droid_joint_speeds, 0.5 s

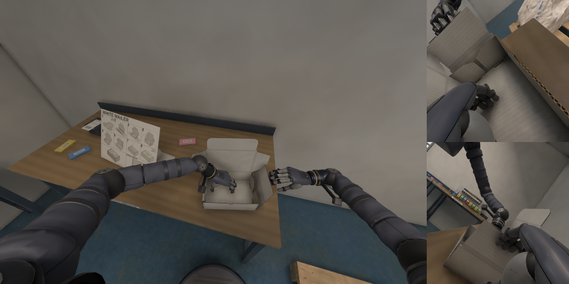R joints 35 47 -47 61 143 -86 -108, 477 -237 906, -4 70 -71, -4 71 70, 63, tips 15 11 125, 21 89 126, 4 89 125, -12 91 121, -28 92 108. L joints 55 26 -85 82 82 -45 -39, 483 -2 816, 1 0 -100, -7 100 0, 79, tips 15 2 124, 21 -95 124, 4 -89 123, -13 -94 122, -27 -95 107. Torso joints 765. Base. Head 6 43. Camera 128 8 1481, 72 7 -69, 10 -100 0

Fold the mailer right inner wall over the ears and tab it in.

[-0.08, -0.09, 0.01, 0.34, -0.10, 0.34, 0.16, 0.30, 0.000, 0.004, 0.000, 0.000, -0.004, 0.000, 0.000, -0.001, 0.000, 0.000, -0.002, 0.000, 0.000, 0.000, 0.000, 0.00, 0.00, 0.00, 0.00, 0.00, 0.00, 0.00, 0.19, 0.000, 0.000, 0.000, 0.000, 0.000, 0.000, 0.000, 0.000, 0.000, 0.000, 0.000, 0.000, 0.000, 0.000, 0.000, 0.000, 0.000, 0.000, 0.000, 0.00, 0.00]
